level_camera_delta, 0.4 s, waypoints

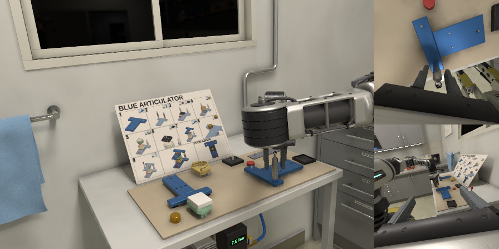R 633 205 1030, -91 15 -38, -39 -6 92, 110. L 246 399 849, 3 100 9, 100 -3 -5, 39. Base. Camera 474, -2 28 96, 100 8 0

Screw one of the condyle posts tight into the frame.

R500500500 L500500500490496503500 B500500500
